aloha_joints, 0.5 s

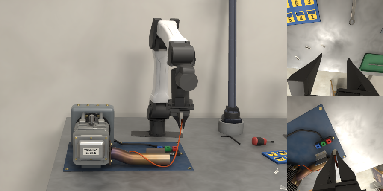R joints 10 2 105 71 87 19, 299 -233 112, 3 6 -100, 16 99 7, 9. L joints 1 28 72 83 90 1, 399 293 110, -6 0 -100, 0 100 0, 75. Camera 1727 -402 547, -97 3 -23, 2 100 3
[0.017, 0.494, 1.262, 1.444, 1.570, 0.014, 1.00, 0.173, 0.028, 1.833, 1.243, 1.512, 0.333, 0.12]

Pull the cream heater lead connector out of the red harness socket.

[0.017, 0.494, 1.262, 1.444, 1.570, 0.014, 1.00, 0.151, 0.021, 1.647, 1.336, 1.305, 1.053, 0.06]
